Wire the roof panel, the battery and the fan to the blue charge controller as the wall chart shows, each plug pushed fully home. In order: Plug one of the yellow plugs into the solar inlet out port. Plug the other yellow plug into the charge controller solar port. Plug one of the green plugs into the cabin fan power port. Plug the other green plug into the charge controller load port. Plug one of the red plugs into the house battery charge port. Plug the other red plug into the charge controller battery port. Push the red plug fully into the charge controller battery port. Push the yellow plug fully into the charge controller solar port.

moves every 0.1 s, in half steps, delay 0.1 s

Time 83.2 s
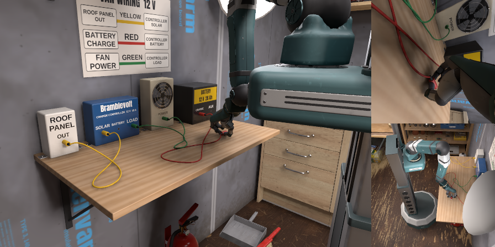C516 R538579494529588537427495568003t518533606i519558608m506543571e544445463

R487428494498494497500m500500497
R467416485497484492500i504482488m500500497
R434434471495468484500
R408466459493454478500m500500497
R393490455491446475500
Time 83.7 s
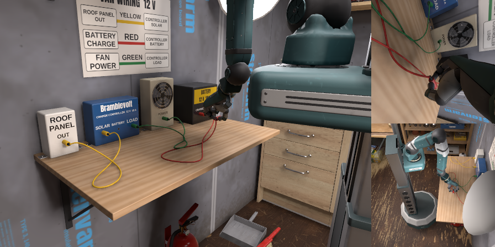C516 R529564490530587540417502556003t518533607i518558608m506544567e542429452

R387498453493444474500m500500497
R385500450494444475500
R384502448495444477500
R383502447497444476500m500501499
R383502447497442476500
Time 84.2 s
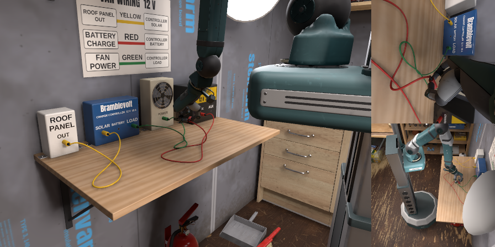C516 R499564477526582551404527505003t518533607i518558608m506544563e525425437

R382502445499442477500
R379502444499444477500
R378502443499444477500
R378502443499444477500
R380502442500446478500
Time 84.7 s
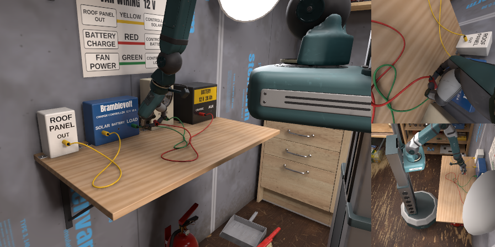C516 R472564466516578561418545464003t518533607i518558608m506544563e514426428

R380506446501448480500
R389520464501458483500
R404534488500472488500
R431540506501486494500
R456534514
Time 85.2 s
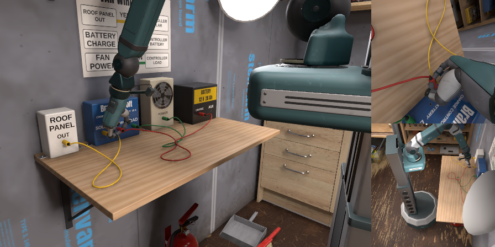C516 R445568458505576565444556439003t518533607i518558608m506545563e501437422

R480520510500500500500
Rt502520488i504481488
R496500500
R497500499501500502500
hold
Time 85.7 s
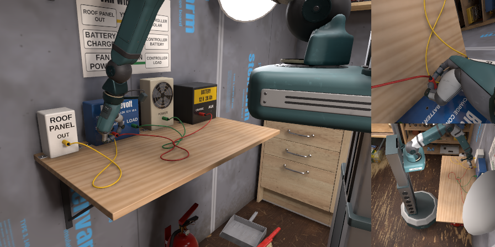C516 R441572460505576565445556438003t519533607i518557608m506545563e497443423

hold
R508498512502498499500
R513498525503496498500
R519500533503494498500
R522500538505492497500
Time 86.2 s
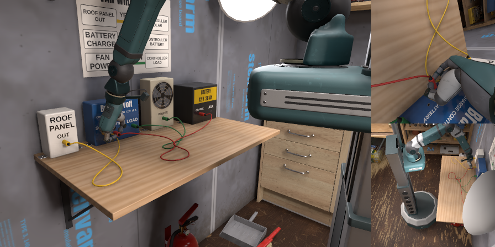C516 R442572463503575566446557438003t519533607i518557608m506545563e498443424

R522500538504492495500
R519500538502494496500
R507500533
R498502530502500499500
R493502526
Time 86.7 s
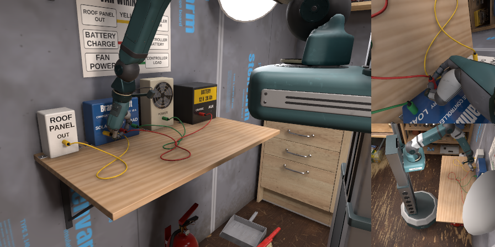C516 R445572470502573568452560437003t519533607i518557608m506545564e500443428

R492502524
R491502523
R493504519
R492502517
R490500518
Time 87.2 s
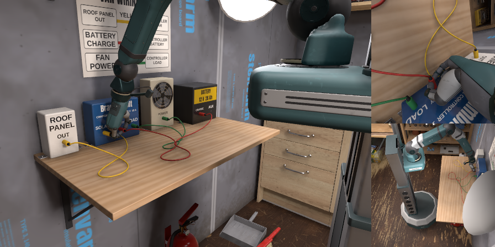C516 R444572472502573568452561437003t519533607i519557609m506544563e500445429

R489500519
R488500522
hold
hold
hold
R500500512
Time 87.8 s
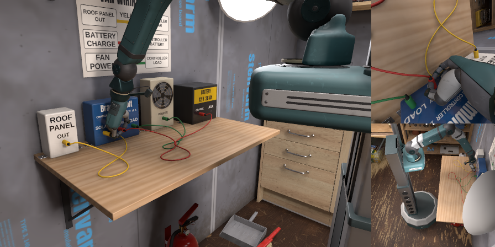C516 R443572473501573569453561436003t519533607i519557609m506544563e499446429

R510500501499504503500
R520494487
R526484474498506501500
R516464469497508502500
R494446473496510505500
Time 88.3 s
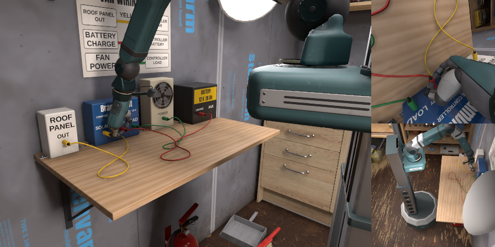C516 R447569469502573568451560437003t519533607i518557609m506545563e502439426

R482440479495510503500
R482446479497508502500
R485456484497506502500
R491468489498506501500
R494484494498504501500
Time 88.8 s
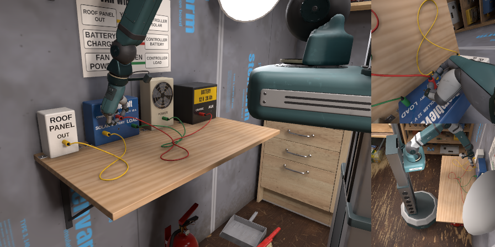C516 R444557464504575566445557439003t519533607i518557609m506545563e504432422

hold
hold
hold
R503510505502498499500
R505524511501496497500
R508536516502494496500
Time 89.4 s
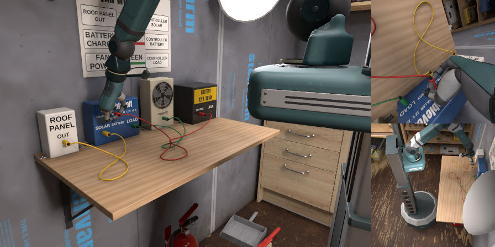C516 R443556463505575566444557439003t519533607i518557609m506545563e505432421

R510542520502492496500
R513546520502492496500
R512548523502492496500
R508544521502492496500
R506536520502494496500
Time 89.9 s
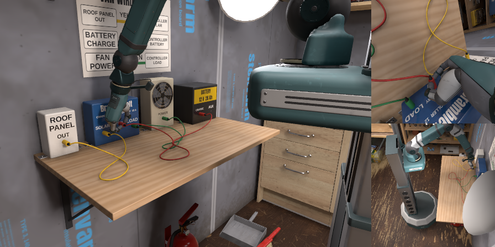C516 R446568469503574567451560437003t519533607i518557609m506545563e501441427

R499522517
R494512516
R489504512
R491502508
R493500507500498500500
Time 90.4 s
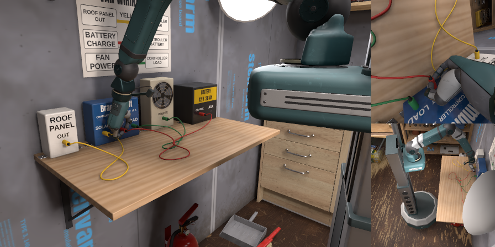C516 R445572472503573568453561436003t519533607i518557609m506545563e500445429

R494500509
R494500509500500500500
R494500509
hold
hold
